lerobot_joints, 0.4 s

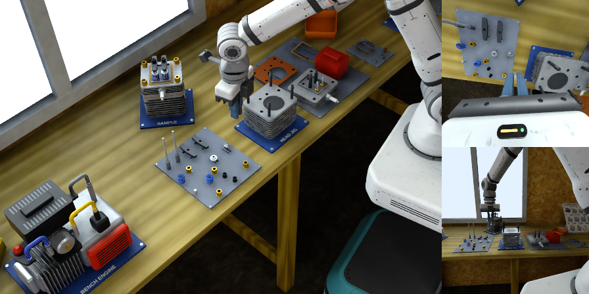R joints -33 23 100 0 56 30, 500 282 137, 0 1 -100, 4 -100 -1, 7. Torso joints 464. Base. Camera -150 1203 1247, 41 -53 -74, -83 -56 -6
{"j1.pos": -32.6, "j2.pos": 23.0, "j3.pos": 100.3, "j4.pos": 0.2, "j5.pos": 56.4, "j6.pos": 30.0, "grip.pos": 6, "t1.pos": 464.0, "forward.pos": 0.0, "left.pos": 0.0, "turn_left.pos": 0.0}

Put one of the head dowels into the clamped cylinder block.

{"j1.pos": -23.4, "j2.pos": 13.8, "j3.pos": 109.5, "j4.pos": 0.3, "j5.pos": 56.6, "j6.pos": 20.0, "grip.pos": 0, "t1.pos": 464.0, "forward.pos": -0.2, "left.pos": 0.0, "turn_left.pos": 0.0}
